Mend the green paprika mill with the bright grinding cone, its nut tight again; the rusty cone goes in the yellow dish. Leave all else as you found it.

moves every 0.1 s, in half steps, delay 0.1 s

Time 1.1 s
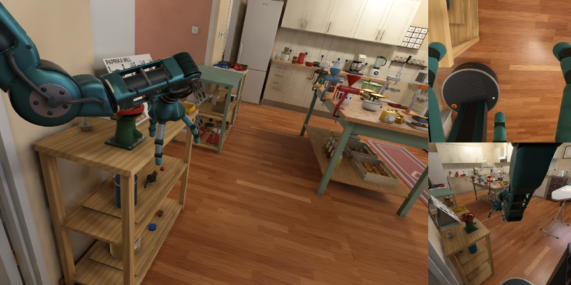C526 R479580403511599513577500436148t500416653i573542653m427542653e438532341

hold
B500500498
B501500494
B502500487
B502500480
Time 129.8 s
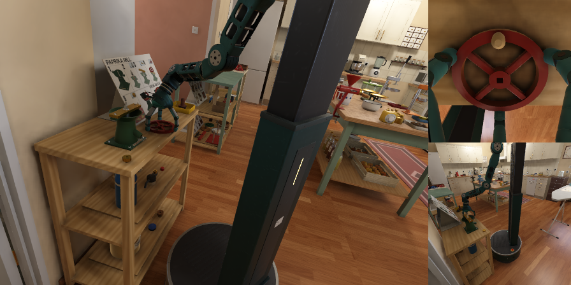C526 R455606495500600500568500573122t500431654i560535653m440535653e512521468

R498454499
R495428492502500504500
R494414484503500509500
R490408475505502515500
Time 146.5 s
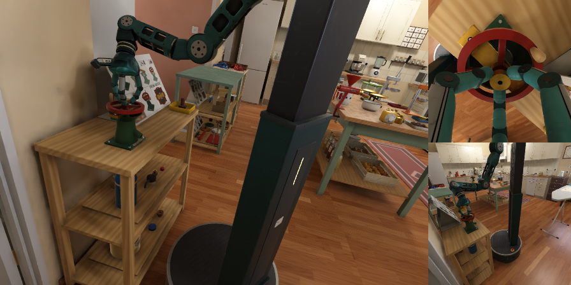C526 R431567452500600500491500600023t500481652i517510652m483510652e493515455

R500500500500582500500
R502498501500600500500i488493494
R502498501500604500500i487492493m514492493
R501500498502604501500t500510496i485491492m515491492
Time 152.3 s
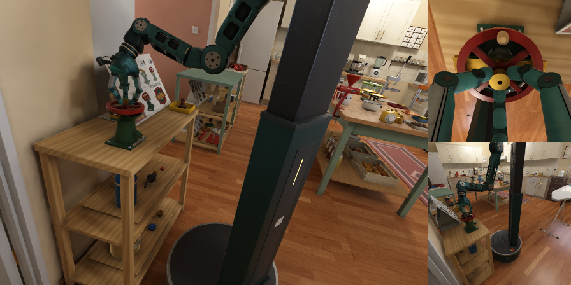C526 R430568452501600500572499570022t500481651i517510652m483510652e506521452

R501498498502596501500t500508496i486492493m513492493
R501498498501562503500t500503499i495497498m505497498
R501498498502524501500t500499500i501500500m499500500
Rt500499500m499501500
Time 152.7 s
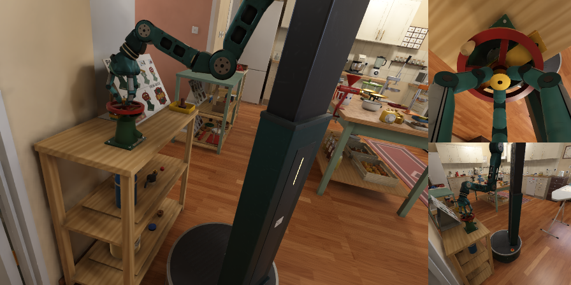C526 R430568452500600499599500513023t500481651i517510652m483510652e512524448

R500500500500492500500t500498500i501501500m498501500
R502500501500454500500t500498500i501501500m498501500
R502500501501416498500t500497500i503501500m497502500
R500500500500400500500
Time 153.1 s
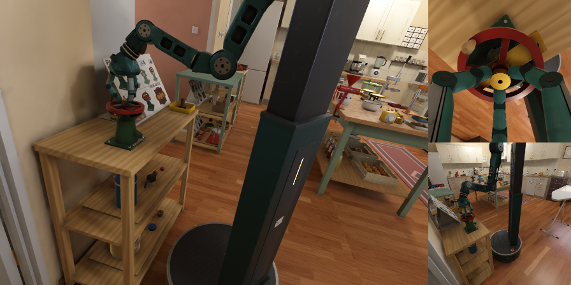C526 R431567452500600500597500525028t500478651i520511653m481511652e512523449

R499500502500396500500
R499500502500396500500t500498501i502501500m498501500
R497500501498396499500t500500501i497498500m502499500
R498500499498396499500t500502501i495497500m504498500
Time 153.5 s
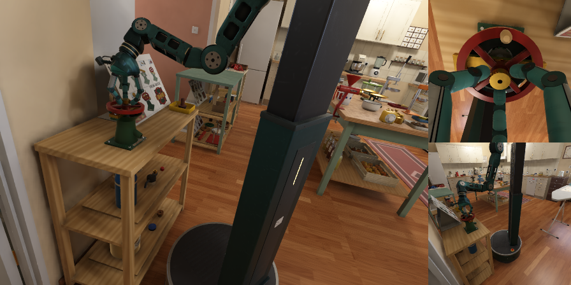C526 R431567452500600501553499585033t500476651i522513653m479512652e504520453

R500498500498404499500t500504501
R500498500500440500500t500504500m504498500
Rt500501499i497498498m502499499
Rt500504497i491495495m508496496
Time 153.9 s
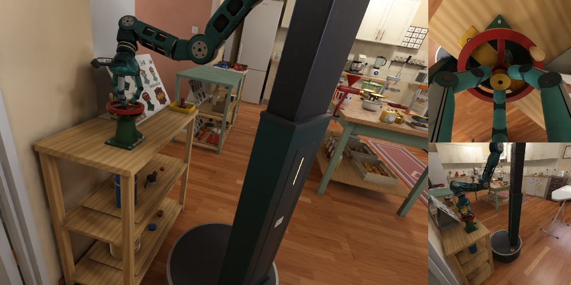C526 R430567452500600500490500599026t500479652i518511653m481511653e493515455

R500500500500510500500t500509495i485491492m514492492
R500500500500544500500i486492493m513493493
R500498500500582500500t500507497m512493494
R502498501500600500500
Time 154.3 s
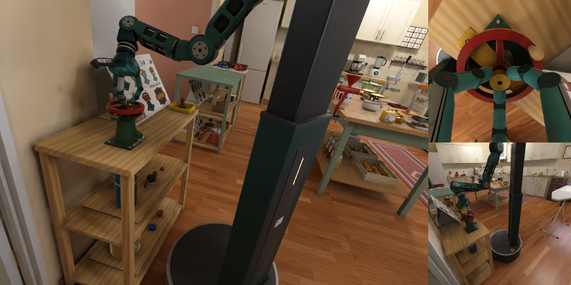C526 R430568452500600501504499600022t500481650i517510652m483510651e495516455

R502498501500604500500t500507497m513493494
R501498498500604500500t500509497i485491492m514492493
R501498498500604500500t500511495i483490490m516491491
R503498499501604503500i482490490m517490491
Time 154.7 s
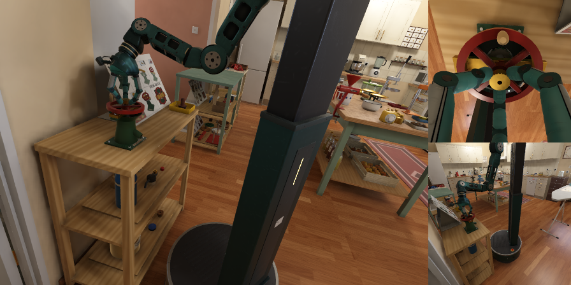C526 R430568452501600500572499570022t500481651i517510652m483510651e506521452

R501498498501596503500t500508497i486492493m513493494
R501498498502560501500t500503499i495497498m504497498
R501498498502522501500t500499500i501500500m499500500
Rt500499500i501501500m499501500
